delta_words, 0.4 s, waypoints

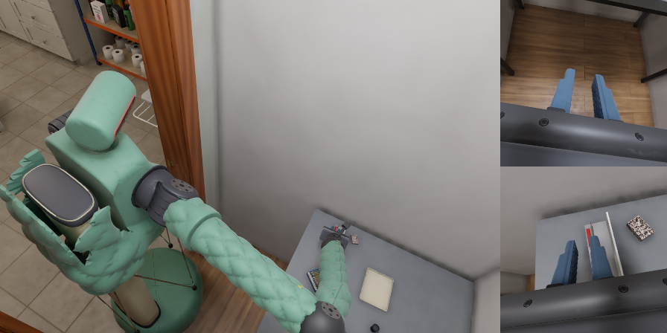R 459 1291 668, 34 64 69, 90 0 -44, 18. L 3 1338 558, 57 67 -47, -61 -4 -79, 24. Camera 2183, 5 79 61, 100 -6 0

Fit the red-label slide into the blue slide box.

R right 24 down 55 away 21 tipaway 0 L right 0
